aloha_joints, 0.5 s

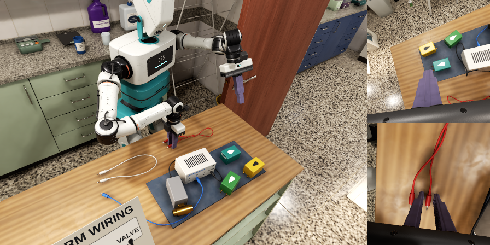R joints 72 50 -80 123 -101 93 1, 369 -187 13, 0 0 -100, 95 -32 0, 23. L joints 101 2 -62 64 -112 100 23, 598 -23 311, 44 -14 -89, -52 -85 -12, 0. Torso joints 375. Base. Camera 811 -859 919, -37 63 -68, 83 56 8
[1.766, 0.036, -1.076, 1.109, -1.954, 1.753, 0.410, 0.00, 1.262, 0.873, -1.388, 2.148, -1.768, 1.630, 0.010, 0.18, 0.375, 0.000, 0.000, 0.000]

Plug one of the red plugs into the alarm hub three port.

[1.766, 0.036, -1.076, 1.107, -1.955, 1.752, 0.409, 0.00, 1.257, 0.873, -1.391, 2.150, -1.776, 1.625, 0.012, 0.00, 0.375, 0.000, 0.000, 0.000]
